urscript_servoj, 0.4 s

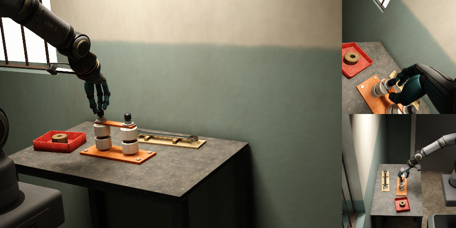R joints 2 3 3 122 15 18 -21, 487 36 936, 1 0 -100, 99 16 1, 26, tips 12 21 104, 21 60 106, 5 58 105. Torso joints 492. Base. Camera -609 -860 1319, 82 50 -28, 51 -86 -6
servoj([0.0305, 0.0554, 0.0506, 2.1254, 0.2643, 0.3196, -0.3648])
rq_move(174)
set_thumb([0.012, 0.021, 0.104])
set_index([0.021, 0.060, 0.106])
set_middle([0.005, 0.058, 0.105])
set_torso([0.492])
set_base([0.000, 0.000, 0.0000])

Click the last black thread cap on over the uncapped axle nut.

servoj([0.0395, 0.0647, 0.0570, 2.1610, 0.2975, 0.2831, -0.4037])
set_thumb([0.012, 0.020, 0.104])
set_index([0.020, 0.058, 0.105])
set_base([0.000, 0.000, -0.0001])
